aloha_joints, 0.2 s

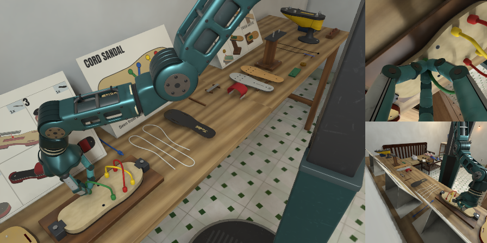R joints -44 29 53 -15 -62 -151, 408 293 70, -25 -16 -96, -91 -29 29, 0, tips 0 -6 151, 7 4 154, -8 5 153. Torso joints 833. Base. Camera -73 564 669, 42 -67 -62, -85 -52 -1
[-0.766, 0.498, 0.921, -0.262, -1.090, -2.633, 0.00, 0.000, -0.006, 0.151, 0.007, 0.004, 0.154, -0.008, 0.005, 0.153, 0.833, 0.000, 0.000, 0.000]

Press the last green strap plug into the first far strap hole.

[-0.764, 0.515, 0.840, -0.271, -1.031, -2.617, 0.00, 0.000, -0.002, 0.150, -0.003, -0.001, 0.148, 0.001, 0.000, 0.148, 0.833, 0.000, 0.000, 0.000]
